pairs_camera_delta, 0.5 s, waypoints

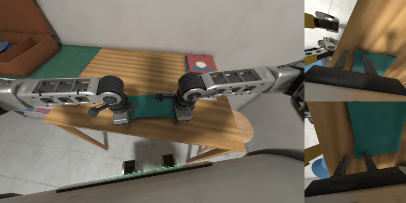R 105 66 462, -1 51 86, -6 -86 51, 46. L -112 76 454, -1 51 86, -14 -85 51, 46. Base. Head -8 55. Camera 443, 0 -57 -82

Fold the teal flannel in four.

R: position x=+0 y=+7 z=+10 rotation rx=+0.0 ry=+0.1 rz=+0.2 | L: position x=+0 y=+9 z=+11 rotation rx=-0.2 ry=+0.0 rz=+0.0 | base forward=+0 left=+0 turn_left=+0.0
